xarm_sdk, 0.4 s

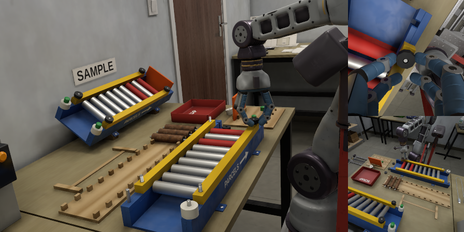R 483 -72 88, -4 9 -100, -88 -47 0, 25, tips 18 -21 147, 18 20 147, -18 14 145, -18 -14 145. Camera 205 887 434, 48 -83 -30, -88 -47 -10
arm.set_servo_cartesian([483.2, -72.2, 88.0, -179.9, 5.5, -61.8])
arm.set_gripper_position(168)
arm.move_thumb(18.5, -20.7, 147.1)
arm.move_index(18.4, 20.2, 147.1)
arm.move_middle(-18.4, 13.6, 145.2)
arm.move_ring(-18.4, -14.4, 145.4)

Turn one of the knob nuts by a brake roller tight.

arm.set_servo_cartesian([492.6, -70.5, 87.8, -180.0, 5.6, -96.8])
arm.set_gripper_position(59)
arm.move_thumb(18.5, -11.2, 144.0)
arm.move_index(17.4, 6.8, 142.4)
arm.move_middle(-18.4, 6.9, 142.4)
arm.move_ring(-18.4, -7.8, 142.5)
